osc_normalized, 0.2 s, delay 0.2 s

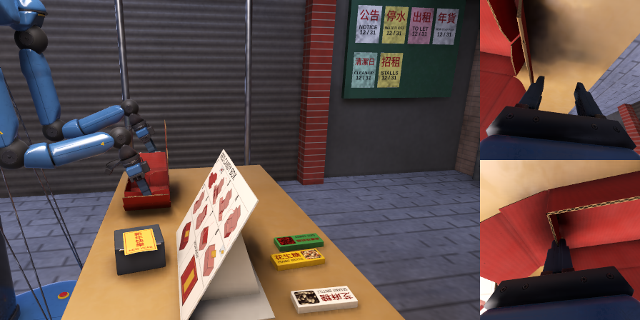R 507 -130 58, 35 0 -94, -4 100 -2, 2. L 520 223 127, 41 1 -91, -3 100 0, 60. Base. Camera 607 -1351 502, 19 95 -26, 98 -19 1

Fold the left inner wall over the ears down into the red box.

[0.000, 0.000, 0.000, 0.000, 0.000, 0.000, 1.00, 0.007, -0.244, 0.027, -0.013, 0.006, -0.010, -0.28, 0.000, 0.000, 0.000]
